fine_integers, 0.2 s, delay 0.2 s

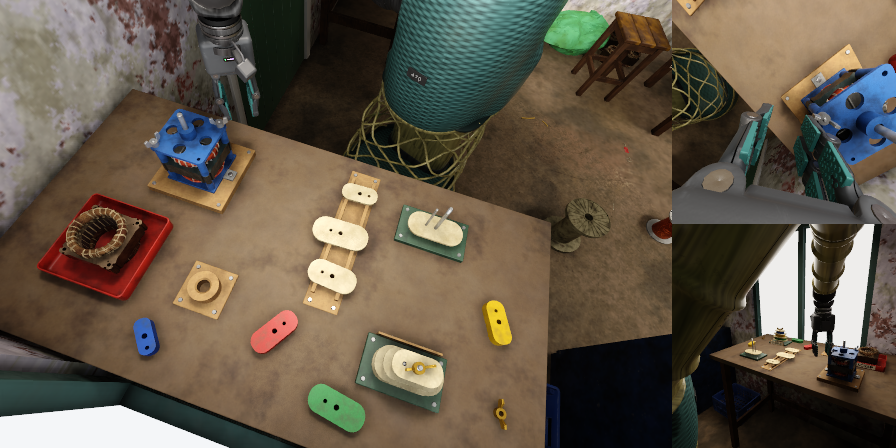R 661 -151 149, 0 0 -100, 85 -52 1, 40. Camera 938 292 642, -38 -23 -89, -66 75 9
66077,-15081,14872,27379,15298,17,3988

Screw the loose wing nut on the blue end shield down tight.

70675,-10742,14658,27141,15831,-118,3969
